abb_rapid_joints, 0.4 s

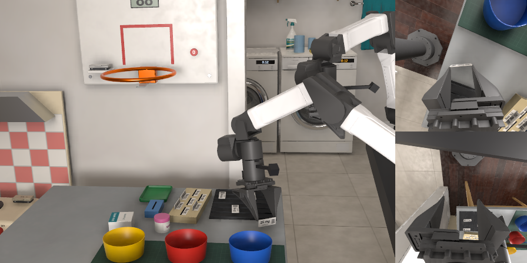R joints 44 19 86 77 89 42, 268 -59 200, -4 -2 -100, -3 100 -2, 75. L joints 20 59 60 72 99 -35, 459 206 40, -13 22 -97, 83 55 1, 49. Camera 335 1395 603, 23 -93 -27, -97 -23 -3
T_ROB_R: MoveAbsJ [43.6,19.1,86.2,76.9,89.4,42.1], vmax, fine, tool0;
T_ROB_R: g_MoveTo 75.0;
T_ROB_L: MoveAbsJ [20.5,59.4,60.0,72.2,99.1,-34.8], vmax, fine, tool0;
T_ROB_L: g_MoveTo 48.7;

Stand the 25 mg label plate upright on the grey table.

T_ROB_L: MoveAbsJ [21.5,61.8,56.9,75.5,101.6,-37.1], vmax, fine, tool0;
T_ROB_L: g_MoveTo 38.7;
